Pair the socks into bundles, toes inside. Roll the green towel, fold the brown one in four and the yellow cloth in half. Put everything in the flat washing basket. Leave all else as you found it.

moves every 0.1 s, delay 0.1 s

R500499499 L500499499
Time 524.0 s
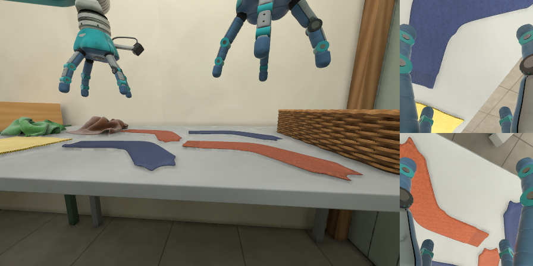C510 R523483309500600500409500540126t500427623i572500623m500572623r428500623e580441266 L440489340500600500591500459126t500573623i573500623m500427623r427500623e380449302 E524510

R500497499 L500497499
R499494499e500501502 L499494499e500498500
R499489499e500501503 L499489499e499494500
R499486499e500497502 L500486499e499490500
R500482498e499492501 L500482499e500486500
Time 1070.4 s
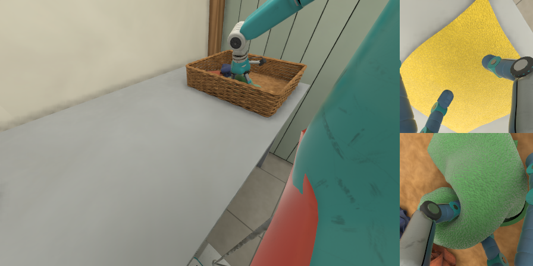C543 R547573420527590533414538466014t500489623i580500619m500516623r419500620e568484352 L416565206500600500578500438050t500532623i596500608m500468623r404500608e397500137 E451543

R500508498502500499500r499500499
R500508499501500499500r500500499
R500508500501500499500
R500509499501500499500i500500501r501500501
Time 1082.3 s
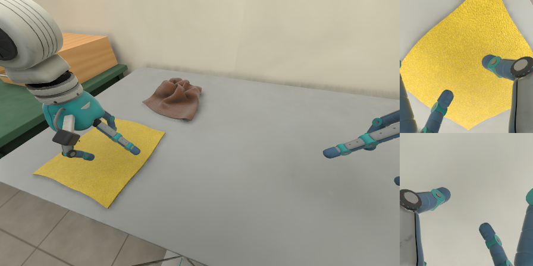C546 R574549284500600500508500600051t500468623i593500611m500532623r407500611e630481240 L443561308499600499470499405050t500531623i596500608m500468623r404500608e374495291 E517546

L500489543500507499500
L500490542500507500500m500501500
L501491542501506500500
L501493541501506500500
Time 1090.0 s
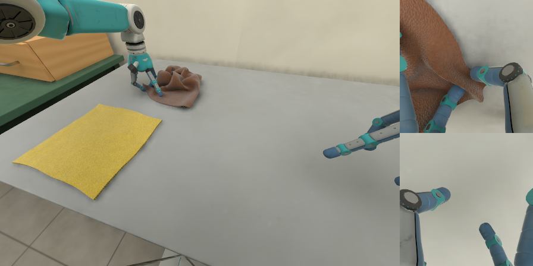C546 R574549284500600500508500600051t500468623i593500611m500532623r407500611e629493237 L447569382500600500434500424013t500515620i585500617m500489619r413500616e429500314 E517546

Lt500491496m500512494r504500502
Lt500486493i500500499m500518489r505500503
Lt500485492i499500500m500519488r505500503
Lt500486492i497500501m500518487r505500502
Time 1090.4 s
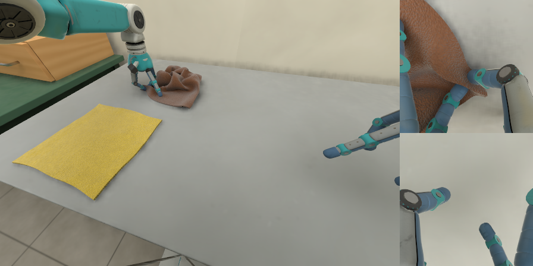C546 R574549284500600500508500600051t500468623i593500611m500532623r407500611e629493237 L447569382500600500434500425003t500510619i583500619m500494617r418500619e429500314 E517546

Lt500486491i494500503m500520486r503500501
Lt500484490i494500503m500521484r502500501
L499500500i495500503m500522483r502500501
Lt500483489i496500502
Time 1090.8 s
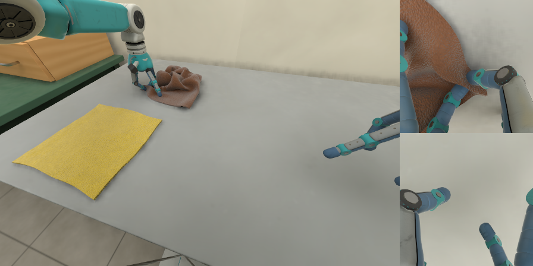C546 R574549284500600500508500600051t500468623i593500611m500532623r407500611e629493237 L447569382500600500434500425001t500509619i579500620m500495618r423500621e429500314 E517546

hold
Lm500523483
Lm500523482
Lt500483488
hold
hold
Lm500523481
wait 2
L500494499
L500488498
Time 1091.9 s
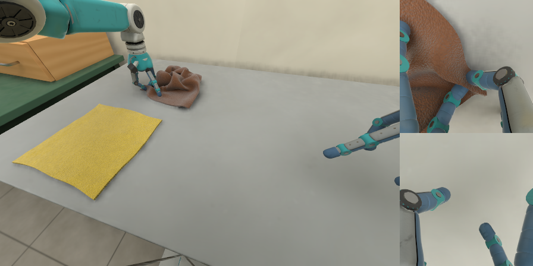C546 R574549284500600500508500600051t500468623i593500611m500532623r407500611e629493237 L447569382500600500434500425000t500509620i578500621m500495618r424500622e428500314 E517546

L500483498
L501480497
L501479497
L501479496
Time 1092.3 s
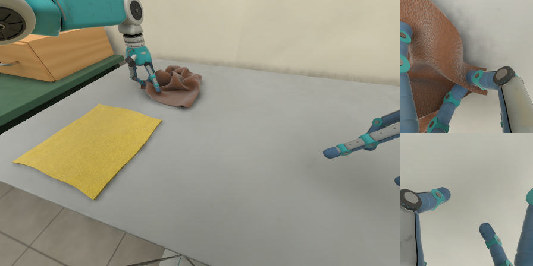C546 R574549284500600500508500600051t500468623i593500611m500532623r407500611e629493237 L448562381500600500434500425000t500509620i576500622m500495618r424500622e423500313 E517546

L501477496
L502476495
L502476494500498500500
L503475493500497500500
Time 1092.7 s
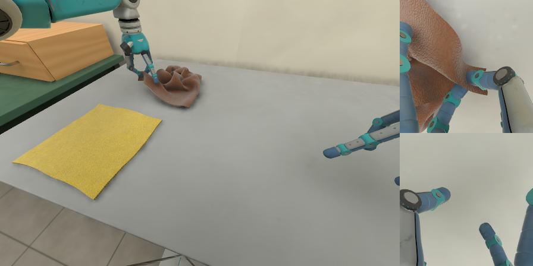C546 R574549284500600500508500600051t500468623i593500611m500532623r407500611e629493237 L448553380499600500435500424000t500509620i576500622m500495618r424500622e419500313 E517546

L504473492500497500500
L505471491500496500500
L506470489500496500500
L507468488500497499500
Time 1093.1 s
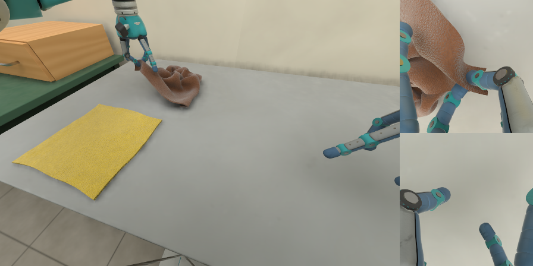C546 R574549284500600500508500600051t500468623i593500611m500532623r407500611e629493237 L450543377499600500438500421000t500509620i576500622m500495618r424500622e416499313 E517546

L507467487500497499500e490489503
L506469487500497500500e488483504
L503480491e493488503
R500499499 L501492496499499500500e498496501
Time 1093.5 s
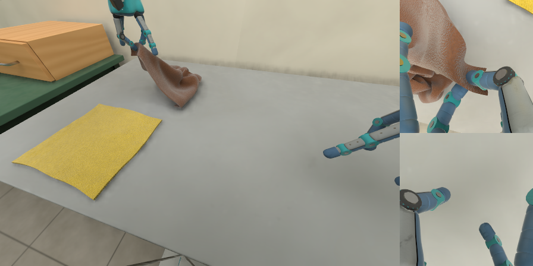C546 R574549284500600500508500600051t500468623i593500611m500532623r407500611e629493237 L453529371500600501442500418000t500509620i576500622m500495618r424500622e412494314 E517546

hold
L500499500
hold
hold
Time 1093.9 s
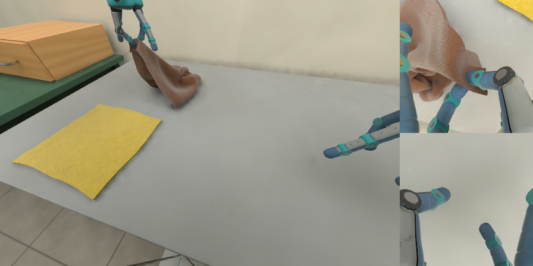C546 R574549284500600500508500600051t500468623i593500611m500532623r407500611e629493236 L453528371500600500443499418000t500509620i576500622m500495618r424500622e412493314 E517546

hold
hold
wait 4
R500497499 L500497499
R500493499e499498498 L500493499e500496499
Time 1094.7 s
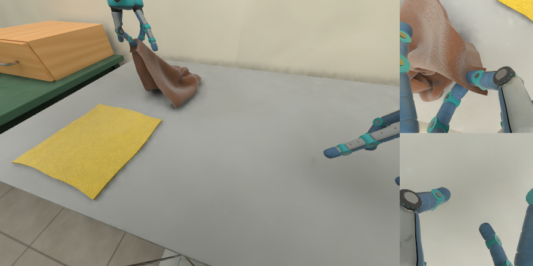C546 R574549284500600500508500600051t500468623i593500611m500532623r407500611e629493236 L453528371500600499443499418000t500509620i576500622m500495618r424500622e412493314 E517546

R500487499e498494498 L500486499e501490499
R499482499e498488498 L500481499e501485499
R500478499e499484499 L500478499e501482499
R500475500e499482499 L499475499e501481499
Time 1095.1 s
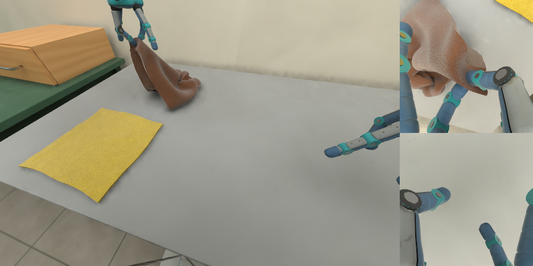C546 R574548284500600500508500600051t500468623i593500611m500532623r407500611e629495236 L453527371500600500443499418000t500509620i576500622m500495618r424500622e412494314 E517546

R500476499e499482499 L499475499e501480499
R499478499e499482499 L500478499e501481499
R499479499e499482499 L500479499e501481499
R500479499e499482499 L500478499e501481499
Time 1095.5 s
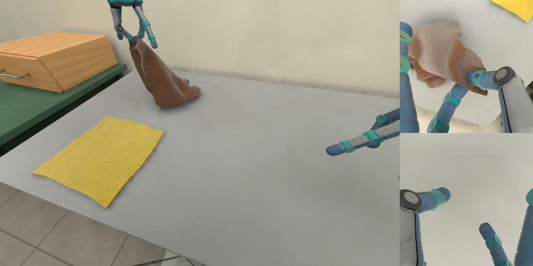C546 R574547284500600500508500600051t500468623i593500611m500532623r407500611e629496236 L453527371500600500443499418000t500509620i576500622m500495618r424500622e413495314 E517546

R500480499e499482499 L500479499e500481499
R500479499e499482499 L500479499e500481499
R499477499e499481499 L500477499e501480499
R499477499e499481499 L500476499e501480499
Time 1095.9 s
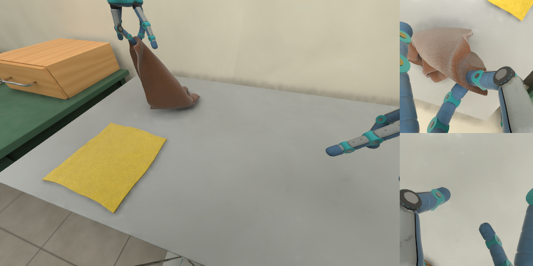C546 R574547284500600500508500600051t500468623i593500611m500532623r407500611e628497235 L453527371500600500443499418000t500509620i576500622m500495618r424500622e413495314 E517546

R500477499e499481499 L499477499e500480499
R500478499e500481499 L499478499e500480499
R500478499e500481499 L500478499e500480500
R500481499e499483499 L500480499e501482499
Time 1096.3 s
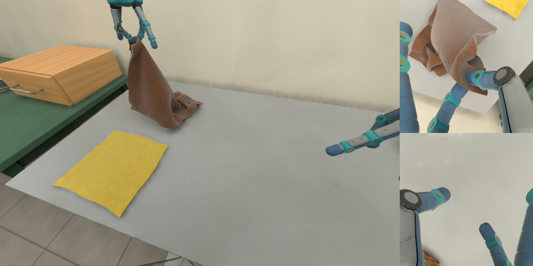C546 R574547284500600500508500600051t500468623i593500611m500532623r407500611e628497235 L453527371500600500443499418000t500509620i576500622m500495618r424500622e414494314 E517546

R500479499e499482499 L500478500e501481499
R500477499e499481499 L500477499e501480500
R500478499e499481499 L500477499e500480499
R499479499e499482499 L499479499e500481499
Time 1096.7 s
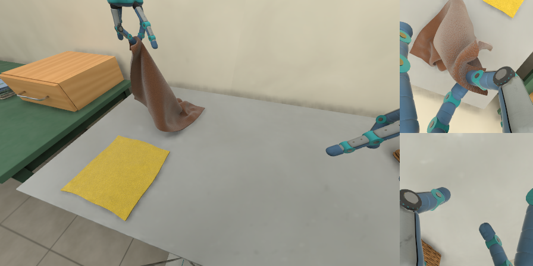C546 R574548284500600500508500600051t500468623i593500611m500532623r407500611e628498234 L453527371500600500443499418000t500509620i576500622m500495618r424500622e414495314 E517546

R499480500e499483499 L499480499e500482499
R500485499e498485498 L500484499e501485498
R500491499e499492498 L500490499e501491498
hold
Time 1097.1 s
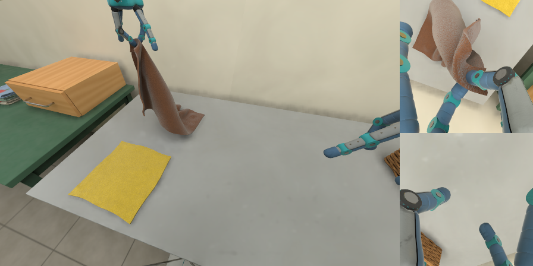C546 R574549284500600500508500600051t500468623i593500611m500532623r407500611e627500234 L453529371500600500443500418000t500509620i576500622m500495618r424500622e415496313 E517546

hold
hold
hold
hold
